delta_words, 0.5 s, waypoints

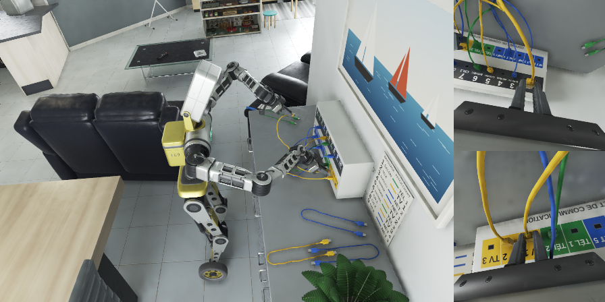R 389 1107 1020, 71 70 1, -2 0 100, 15. L 247 931 1295, 72 70 2, -2 -1 100, 15. Base. Camera 2114, -7 67 74, 99 10 0

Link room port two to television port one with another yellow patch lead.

R right 23 up 1 tipaway 0 close 15 L right 1 down 1 close 15 B500500500
